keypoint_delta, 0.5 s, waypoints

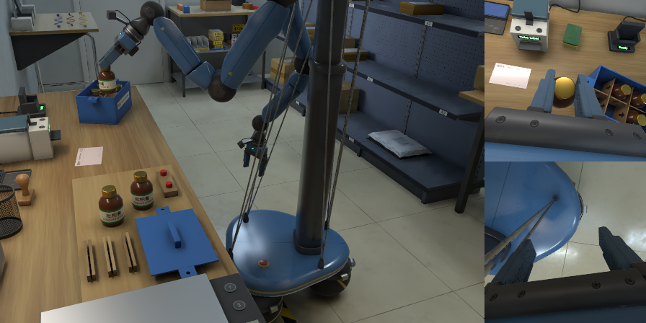R 73 938 1787, -10 99 -3, -65 -4 76, 94. L -440 368 1421, -71 68 -18, -24 0 97, 31. Base. Camera 1465, 1 45 89, 100 -2 0

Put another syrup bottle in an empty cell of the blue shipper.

R500500500 L466533654507500541479500564 B500500500
